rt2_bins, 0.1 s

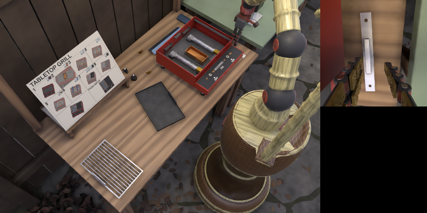R 335 -519 876, 2 8 -100, -18 -98 -9, 41. Base. Camera 184 794 2218, 23 -44 -87, -89 -45 0

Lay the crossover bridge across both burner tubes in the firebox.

0 128 128 128 128 128 128 175 128 128 128
